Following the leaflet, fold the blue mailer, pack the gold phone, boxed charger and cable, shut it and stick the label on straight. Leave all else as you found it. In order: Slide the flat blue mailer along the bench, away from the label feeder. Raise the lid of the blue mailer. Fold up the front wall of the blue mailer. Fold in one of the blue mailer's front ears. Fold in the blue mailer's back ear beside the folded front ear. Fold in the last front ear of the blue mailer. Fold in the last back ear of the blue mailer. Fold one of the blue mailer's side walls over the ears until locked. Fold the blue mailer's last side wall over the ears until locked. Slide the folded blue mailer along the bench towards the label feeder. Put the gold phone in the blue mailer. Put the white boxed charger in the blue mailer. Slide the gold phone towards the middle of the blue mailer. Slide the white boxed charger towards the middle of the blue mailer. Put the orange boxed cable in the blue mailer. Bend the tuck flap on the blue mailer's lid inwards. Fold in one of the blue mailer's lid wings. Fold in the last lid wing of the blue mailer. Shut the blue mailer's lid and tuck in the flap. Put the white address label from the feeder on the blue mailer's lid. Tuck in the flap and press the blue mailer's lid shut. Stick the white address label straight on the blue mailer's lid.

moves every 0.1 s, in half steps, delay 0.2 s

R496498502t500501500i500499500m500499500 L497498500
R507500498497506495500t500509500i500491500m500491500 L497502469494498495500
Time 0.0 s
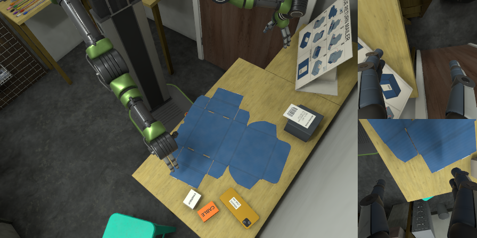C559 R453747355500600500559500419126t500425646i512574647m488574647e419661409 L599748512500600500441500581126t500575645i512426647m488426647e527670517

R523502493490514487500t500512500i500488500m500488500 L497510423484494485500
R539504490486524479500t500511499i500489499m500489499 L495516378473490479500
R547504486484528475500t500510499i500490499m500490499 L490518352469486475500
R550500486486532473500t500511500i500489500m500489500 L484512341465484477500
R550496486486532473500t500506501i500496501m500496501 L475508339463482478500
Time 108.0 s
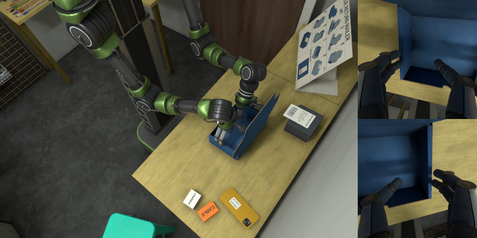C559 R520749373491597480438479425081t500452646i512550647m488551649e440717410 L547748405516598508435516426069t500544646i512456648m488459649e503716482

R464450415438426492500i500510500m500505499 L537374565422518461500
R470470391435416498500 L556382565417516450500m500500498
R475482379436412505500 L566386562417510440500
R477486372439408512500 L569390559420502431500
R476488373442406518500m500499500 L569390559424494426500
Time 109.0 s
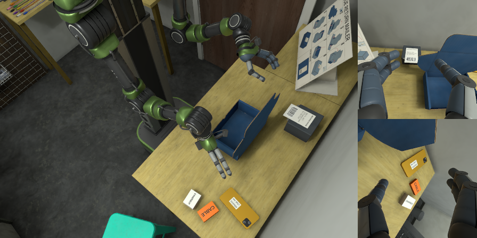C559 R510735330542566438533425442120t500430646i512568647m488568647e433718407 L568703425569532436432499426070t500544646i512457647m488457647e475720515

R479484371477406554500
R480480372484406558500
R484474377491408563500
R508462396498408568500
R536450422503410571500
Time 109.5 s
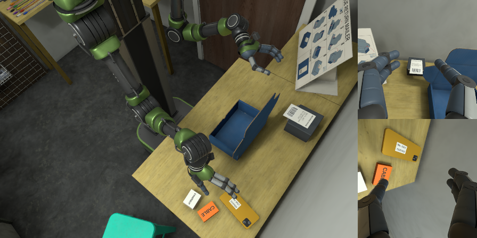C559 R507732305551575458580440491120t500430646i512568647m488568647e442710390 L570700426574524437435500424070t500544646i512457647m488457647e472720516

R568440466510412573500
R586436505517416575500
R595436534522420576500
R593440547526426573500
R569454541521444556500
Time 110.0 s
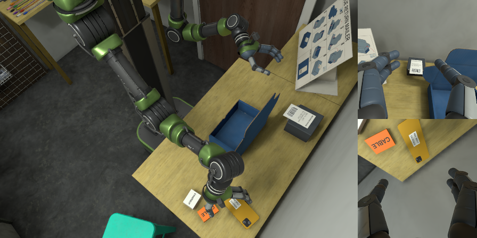C559 R519722298525596488590482541120t500430646i512568647m488568647e463688372 L570700426574524437435500424070t500544646i512457647m488457647e472720516

R540472529513466534500
hold
hold
hold
hold
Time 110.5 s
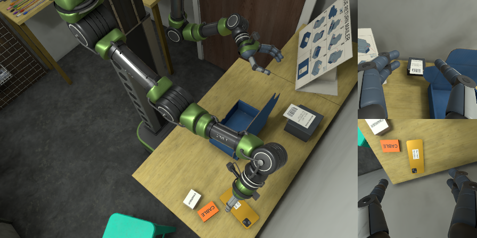C559 R527717303501600501579499561120t500430646i512568647m488568647e476672370 L570700426574524437435500424070t500544646i512457647m488457647e472720516

R498498501
hold
hold
L497498503
hold
hold
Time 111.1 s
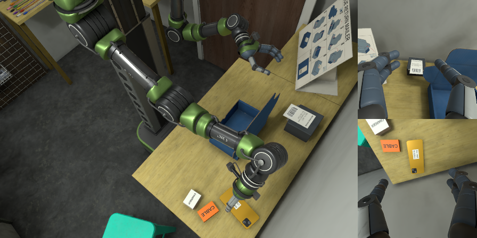C559 R527717303501600501579498561120t500430646i512568647m488568647e476672370 L570700426574524437435500424070t500544646i512457647m488457647e472720516

L498500504
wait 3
L498500501
R497506503e503504497 L498508501e506510498
R497520503e503518497 L498522501e506524498
R498538501e503534497 L498538501e505542496
R498554501e503546497 L498554501e503552497
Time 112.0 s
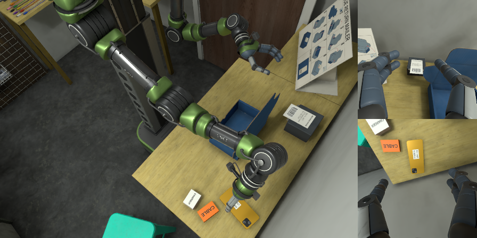C559 R527717303501600501579498561120t500430646i512568647m488568647e476673370 L570701426574524437435500424070t500544646i512457647m488457647e472721516

R498566501e502552499 L498566501e500556500
R498566501e502554499 L498566501e500556500
R497562503e502554499 L498562501e502558499
R497556503e502554499 L498558501e503558497
R497556503e502552499 L498556501e503558497
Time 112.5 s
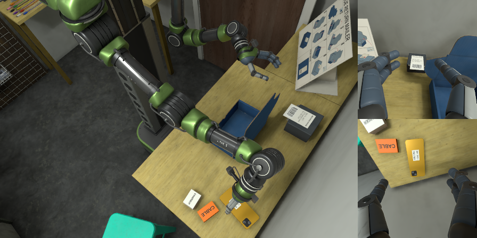C559 R527729303501600501579498561120t500430646i512568647m488568647e476684370 L570712426574524437435500424070t500544646i512457647m488457647e471731516

R497556503e502552499 L498556501e503558497
R498556501e503552497 L498556501e503558497
R498556501e503552497 L498558501e503558497
R498554501e503552497 L497554503e503558497
R497554503e502552499 L497556503e503558497
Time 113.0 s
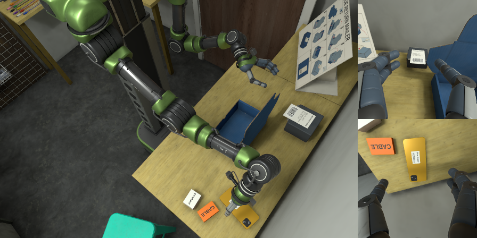C559 R527740303501600501579498561120t500430646i512568647m488568647e476695370 L570724426574524437435500424070t500544646i512457647m488457647e471743516

R497552503e502552499 L497554503e503558497
R497552503e502552499 L498554501e505558496
R498546501e503550497 L498546501e509558495
R498534501e503540497 L498534501e509550495
L498518501
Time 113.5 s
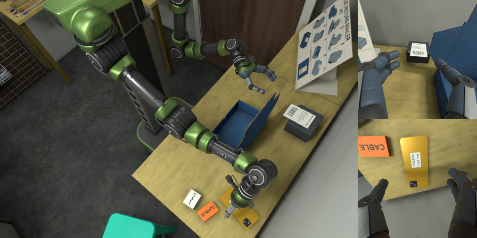C559 R527751303501600501579498561120t500430646i512568647m488568647e476706370 L570735426574524437435500424070t500544646i512457647m488457647e471754516

hold
hold
hold
R495538504t500501500i500498500m500499500
R494572505t500504500i500495500m500495500
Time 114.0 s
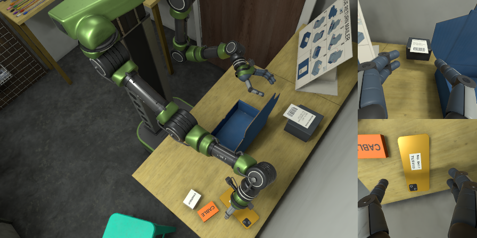C559 R527754303501600501579498561120t500430646i512568647m488568647e476710370 L570738426574524437435500424070t500544646i512457647m488457647e472758516

R494586505t500504500
R497570503t500504500i500495500m500496500
R497542503t500504500i500495500m500496500
Rt500504500i500495500m500496500
Rt500504500i500495500m500496500
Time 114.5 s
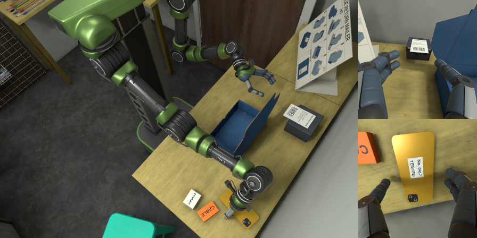C559 R527767303501600501579499561108t500436646i512561647m488562647e475712371 L570738426574524437435500424070t500544646i512457647m488457647e472758516

Rt500504500i500495500m500495500
R498500501t500504500i500495500m500495500
Rt500504500i500495500m500495500
Rt500504500i500495500m500495500
Rt500504500i500495500m500495500
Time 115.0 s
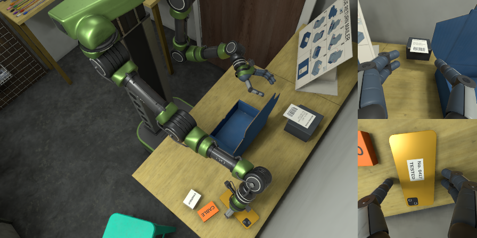C559 R527768303501600501579498561094t500442646i512553647m488555647e475712371 L570738426574524437435500424070t500544646i512457647m488457647e472758516

Rt500504500i500495500m500495500
Rt500504500i500495500m500495500
Rt500504500i500495500m500495500
Rt500504500i500495500m500495500
Rt500504500i500495500m500495500
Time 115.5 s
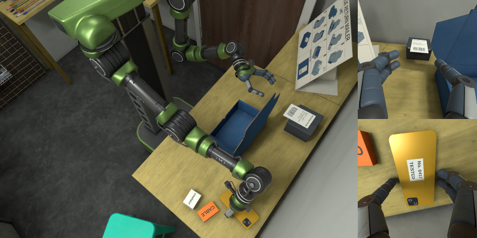C559 R527768303501600501579498561081t500448646i512546647m488547647e475712371 L570738426574524437435500424070t500544646i512457647m488457647e472758516

Rt500504500i500495500m500495500
Rt500504500i500495500m500495500
Rt500504500i500495500m500495500
R498504501t500504500i500499500m500495500
R498510501t500501500m500499500
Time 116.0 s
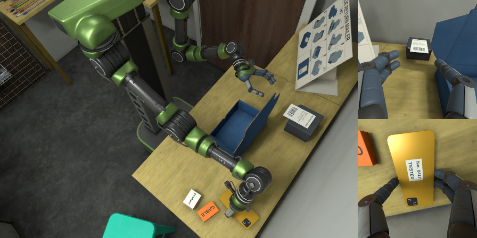C559 R527768303501600501579498561070t500453646i512540647m488541647e475712371 L570738426574524437435500424070t500544646i512457647m488457647e472758516

R498512501t500504500i500496500m500497500
Rt500508499i500493499m500494499
Rt500510499i500492499m500493499
hold
Rt500511500i500492500m500492500
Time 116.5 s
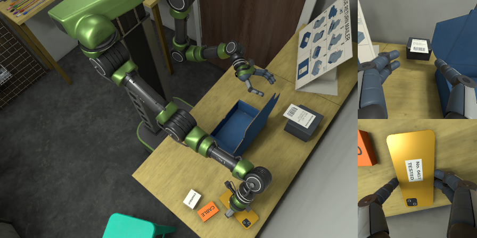C559 R527768303501600500579499561068t500454645i512539646m488539646e475712370 L570738426574524437435500424070t500544646i512457647m488457647e472758516

hold
Rt500514499i500490499m500490499
Rt500522498i500484498m500485498
Rt500525496i500482497m500482497
R498506504i500481497
R498504504m500482497
R498498504
R498492504
R498484504
R497474503
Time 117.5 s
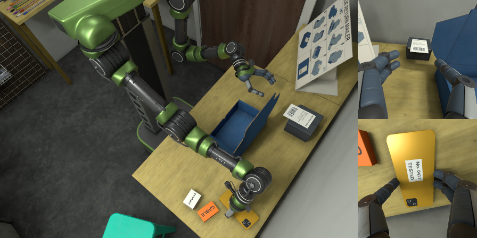C559 R527768303501600501579499561066t500455645i512539646m488539646e475712371 L570738426574524437435500424070t500544646i512457647m488457647e472758516

R498464501
R498460501
R498468501
hold
hold
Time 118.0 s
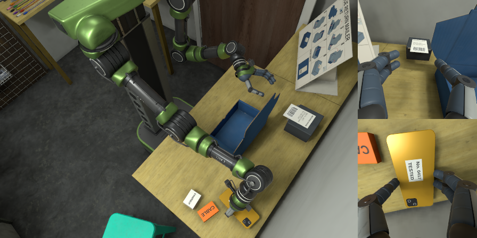C559 R527763303501600501579498561066t500455645i512539646m488539646e475712371 L570738426574524437435500424070t500544646i512457647m488457647e472758516

hold
hold
R483456514500490500500
R465422530500480500500
R439418555500464500500
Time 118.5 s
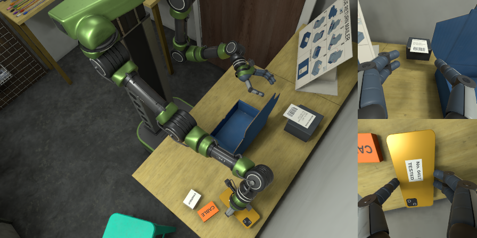C559 R526761303501600501579498562066t500455645i512539646m488539646e474713371 L570738426574524437435500424070t500544646i512457647m488457647e472758516

R415438576500452500500
R396460594501442502500
R383468603501436502500
R378472612500432503500
R379474617498430501500
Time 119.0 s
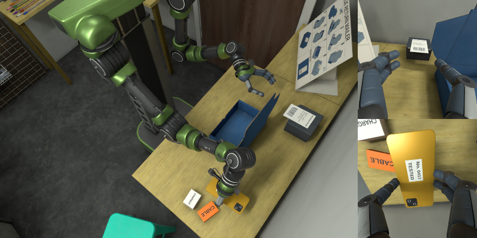C559 R511749317501600501556498583066t500455645i512539646m488539646e462733381 L570738426574524437435500424070t500544646i512457647m488457647e472758516

R409476630498430501500
R451480642501430502500
R503486648501428502500
R547494647501428502500
R575498643501428502500
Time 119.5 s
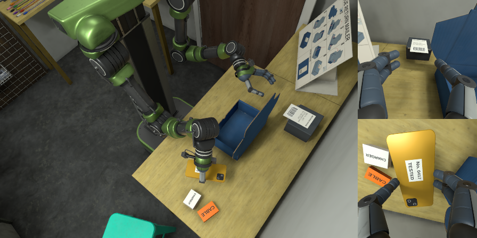C559 R496745342501600501512499599066t500455645i512539646m488539646e448748397 L570738426574524437435500424070t500544646i512457647m488457647e472758516

R590498642501428502500
R592498642500430500500
R594498641502430499500
R594498641502430499500
R596500639502428499500
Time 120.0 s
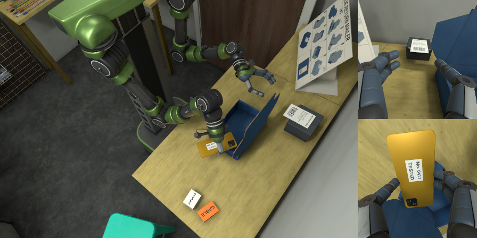C559 R512745369499600501465499594066t500455645i512539646m488539646e451750409 L570738426574524437435500424070t500544646i512457647m488457647e472758516

R597518614502432499500
R598544577502436499500
R582578538502452499500
R557608512
R531612500
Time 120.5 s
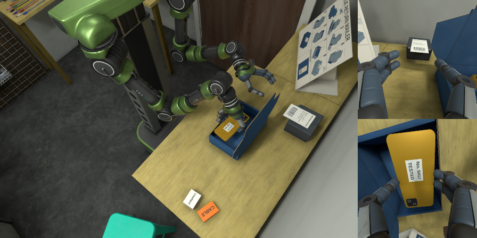C559 R531750389498600500428499570066t500455645i512539646m488539646e454749415 L570738427574524437435500424070t500544646i512457647m488457647e472758516

R513596497
R503564497
hold
hold
hold
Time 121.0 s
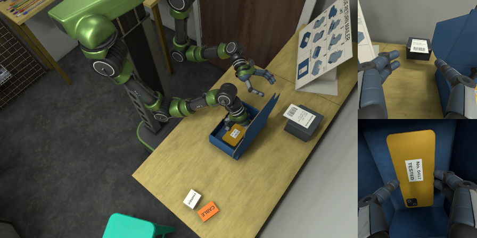C559 R535767389499600501424498565066t500455645i512539646m488539646e448752417 L570738426574524437435500424070t500544646i512457647m488457647e472758516

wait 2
Rt500522497i500483497m500483497
Rt500510499i500492499m500492499
Rt500499500i500501500m500501500
Rt500498500i500502500m500502500
Rt500497500i500503500m500503500
Rt500497500i500503500m500503500
R497500500t500496500i500506500m500506500
Rt500499500
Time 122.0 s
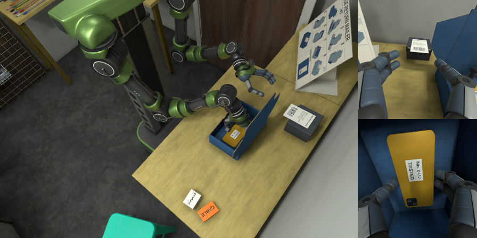C559 R535767389499600501425499566073t500452645i512542646m488542646e448752417 L570738426574524437435500424070t500544646i512457647m488457647e472758516

Ri500504500
Rt500501501
hold
hold
hold
Rt500501500
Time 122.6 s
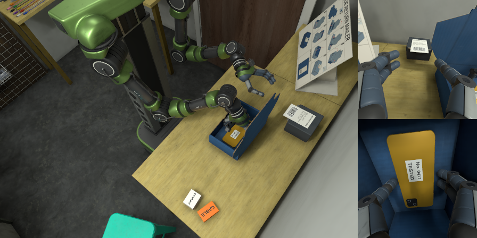C559 R535768389499600501425499566079t500451646i512547646m488547646e448752417 L570738426574524437435500424070t500544646i512457647m488457647e472758516

hold
hold
R500500500
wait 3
L497496500
R497492500e500492500 L497490500e503492497
R497480500e500478500 L497478500e503480497
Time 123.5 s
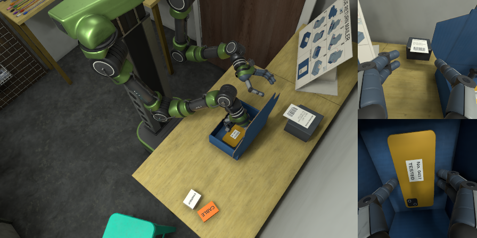C559 R535768389499600501425499566079t500451646i512547646m488547646e448752417 L570738426574524437435500424070t500544646i512457647m488457647e472758516

R497462500e500462500 L498462501e503464497
R497446500e502450499 L498446501e503452497
R498432501e506442498 L498432501e507446496
R498432501e504440499 L498432501e507444496
R498434501e504440499 L497434500e506444498
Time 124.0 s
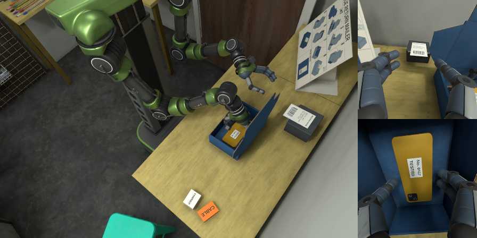C559 R535760389499600501425499566078t500451646i512547646m488547646e448745417 L570731426574524437435500424070t500544646i512457647m488457647e472751516

R498440501e502442499 L497442500e502444499
R497442500e502442499 L497442500e502444499
R497442500e502442499 L497442500e502444499
R497442500e502442499 L497440500e502444499
R498442501e502442499 L498440501e502444499
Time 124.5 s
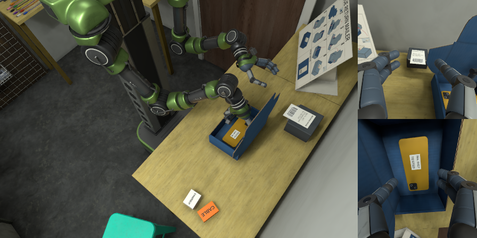C559 R535748389499600501425499566078t500451646i512547646m488547646e449734416 L570719426574524437435500424070t500544646i512457647m488457647e473740515

R498442501e502442499 L498442501e502444499
R498444501e500444500 L498444501e502444499
R497444500e500444500 L497446500e502444499
R497444500e500444500 L497446500e502444499
R497444500e500444500 L496444501e502444499
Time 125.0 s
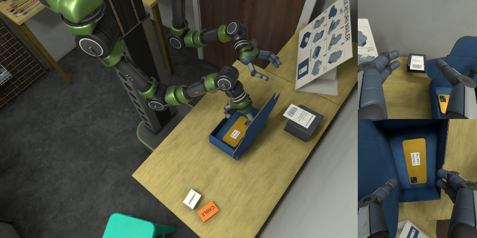C559 R535737389499600501425499566078t500451646i512547646m488547646e449723416 L571708426574524437435500424070t500544646i512457647m488457647e473729515

R498448501e499444498 L496448501e500444500
R498458501e496448501 L498458501e497444503
Re496462501 L498472501e498460501
L498486501
hold
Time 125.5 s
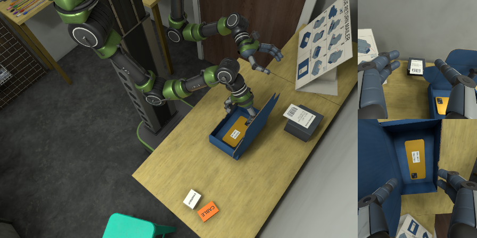C559 R535728389499600501425499566078t500451646i512547646m488547646e448713417 L570699426574524437435500424070t500544646i512457647m488457647e472719516

hold
hold
R454500474500520500500t500494500i500507500m500507500
R411502445500540500500t500485500i500515500m500515500
R373506422500558500500t500485500i500515500m500515500
R358506414500566500500
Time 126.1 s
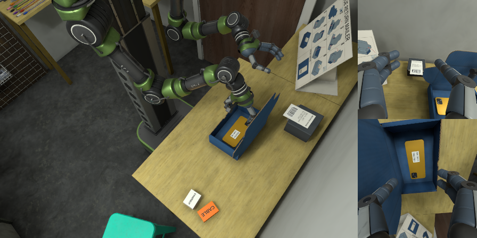C559 R533728387499600501428499569086t500448646i512551647m488551647e445713416 L571698426574524437435500424070t500544646i512457647m488457647e472718516

R354508412500568500500
R355510411498568501500
R364514403498568501500
R375522394498568501500
R394532380498570501500
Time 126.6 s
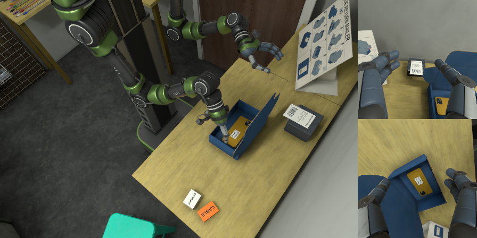C559 R506730370500600502463499593110t500436646i512563647m488563647e430717416 L570698426574524437435500424070t500544646i512457647m488457647e472718516

R414544366498570501500
R435554356498568501500
R449560351497568503500
R458564349497568503500
R462564348496568501500
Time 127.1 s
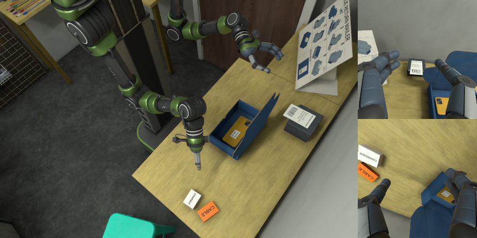C559 R488738346500600502509498600111t500436646i512563647m488563647e429717411 L570698426574524437435500424070t500544646i512457647m488457647e472718516

R464564347497568500500
R465560354497566500500
R473544392497548500500
hold
hold
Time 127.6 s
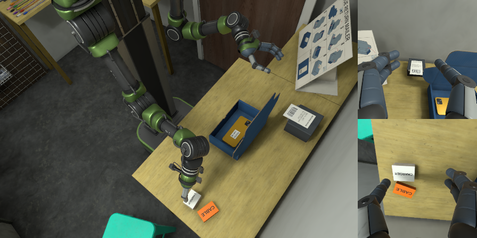C559 R481750317500600501552499586111t500436646i512563647m488563647e437711395 L570698426574524437435500424070t500544646i512457647m488457647e472718516

hold
R500498500498502501500
R500498500
hold
hold
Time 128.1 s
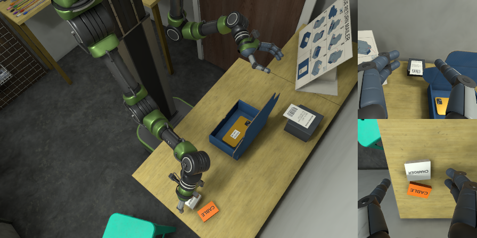C559 R480753312500600500558500581111t500436646i512563647m488563647e438710393 L570698426574524437435500424070t500544646i512457647m488457647e472718516

hold
hold
hold
R500496503
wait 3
R501538504500498500500t500504500i500495500m500495500
R502572506500496500500
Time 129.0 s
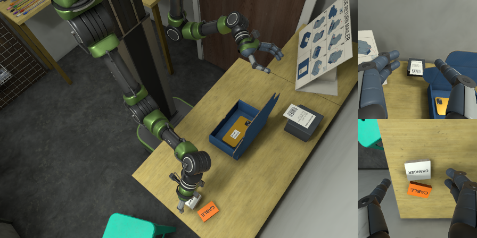C559 R480752311500600500559500581111t500436646i512563647m488563647e438710393 L570698426574524437435500424070t500544646i512457647m488457647e472718516

R501586507t500504500i500495500m500495500
R500570506t500504500i500495500m500495500
R498542504t500504500i500495500m500495500
Rt500504500i500495500m500495500
R498508501t500504500i500495500m500495500
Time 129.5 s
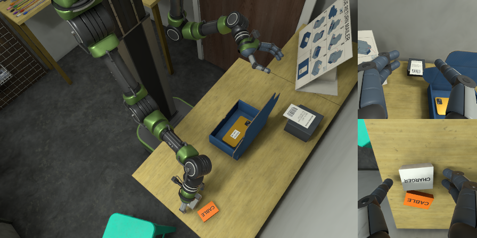C559 R480765312499600500557500582097t500442646i512556647m488556646e437711394 L570698426574524437435500424070t500544646i512457647m488457647e472718516

R498502501t500504500i500495500m500495500
Rt500504500i500495500m500495500
Rt500504500i500495500m500495500
Rt500504500i500495500m500495500
Rt500505500i500495500m500495500
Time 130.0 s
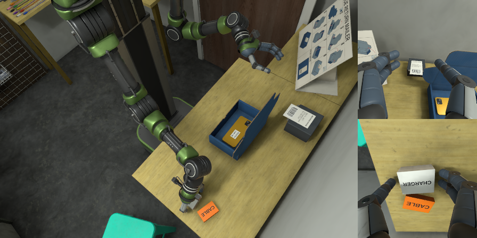C559 R480766312500600500557500582083t500448646i512548646m488548646e437711394 L570698426574524437435500424070t500544646i512457647m488457647e472718516

Rt500505500i500495500m500495500
Rt500505500i500495500m500495500
Rt500505500i500495500m500495500
Rt500505500i500495500m500495500
Rt500505500i500495500m500495500
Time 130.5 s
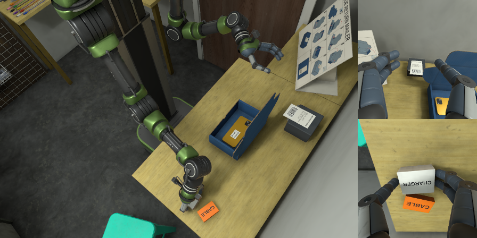C559 R480766312500600500557500582069t500455646i512541646m488541646e437711394 L570698426574524437435500424070t500544646i512457647m488457647e472718516

Rt500505500i500495500m500495500
Rt500505500i500495500m500495500
Rt500502500i500499500m500499500
Rt500507499i500496500m500496500
Rt500511498i500493499m500493499
R498494501t500511498i500492499m500491499
R500470503t500512499i500490499m500490499
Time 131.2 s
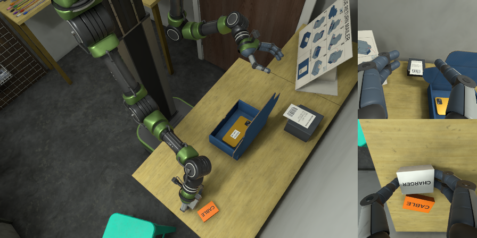C559 R480766312500600500557500582060t500460645i512537647m488537647e437711394 L570698426574524437435500424070t500544646i512457647m488457647e472718516

R502440506499496498500t500511499i500489499m500489499
R518412527499476498500
R537400555500456500500
R560416591500438500500
R577442618500428500500
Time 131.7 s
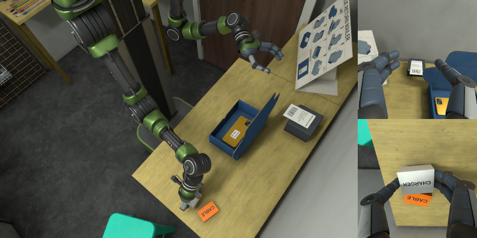C559 R481757314500600500552500585058t500461645i512536647m488536647e436712397 L570698426574524437435500424070t500544646i512457647m488457647e472718516

R587468636500424500500
R594478643500424500500
R596482647502424499500
R596484647502424499500
R596484647502424499500
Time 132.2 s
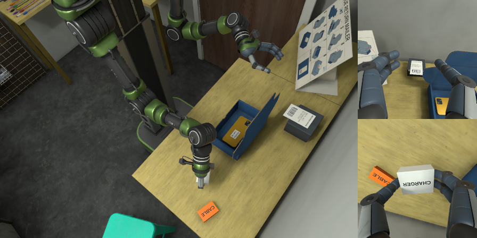C559 R497748337500600499507501600058t500461645i512536647m488536647e434715409 L570698426574524437435500424070t500544646i512457647m488457647e472718516

R596484647502424499500
R596484647502424499500
R598486645502424499500
R597494641502422499500
R592512629502426499500
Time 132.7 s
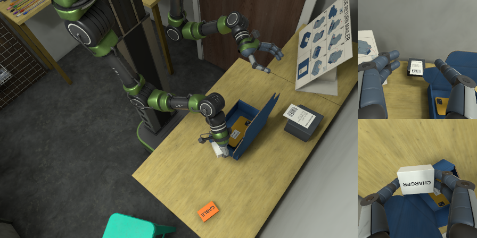C559 R516745365500600500457500590058t500461645i512536647m488536647e434716415 L570698426574524437435500424070t500544646i512457647m488457647e472718516

R571556589502444499500
R544596549502466499500
R523606517502484499500
R507588505
R500556500
